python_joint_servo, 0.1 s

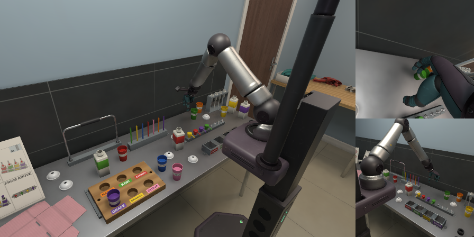R joints -10 51 -21 94 -19 4 50, 640 -88 174, 0 0 -100, 87 -50 0, 69, tips 15 5 124, 24 89 126, 6 88 125, -10 40 66, -21 39 59. Torso joints 816. Base. Camera -256 783 828, 64 -57 -52, -64 -77 5
arm.servo_j([-0.172, 0.892, -0.370, 1.642, -0.338, 0.077, 0.870])
arm.gripper.move(0.069)
arm.move_thumb(0.015, 0.005, 0.124)
arm.move_index(0.024, 0.089, 0.126)
arm.move_middle(0.006, 0.088, 0.125)
arm.move_ring(-0.010, 0.040, 0.066)
arm.move_little(-0.021, 0.039, 0.059)
torso.move(0.816)
base.move(0.000, 0.000, 0.000)

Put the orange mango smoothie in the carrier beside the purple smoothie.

arm.servo_j([-0.003, 0.961, -0.301, 1.460, -0.393, 0.194, 0.918])
arm.move_thumb(0.016, 0.004, 0.124)
arm.move_index(0.024, 0.088, 0.126)
